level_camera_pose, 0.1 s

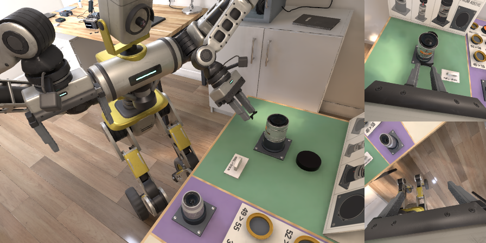R -250 321 357, 0 100 0, -81 0 -58, 110. L 140 472 539, 57 73 -38, -56 0 -83, 27. Base. Camera 1376, -8 66 74, 99 12 0
R437580339500600500419500442110 L535618385557573462444500417027 B500500500

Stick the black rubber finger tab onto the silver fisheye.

L538619384563565458444500417027
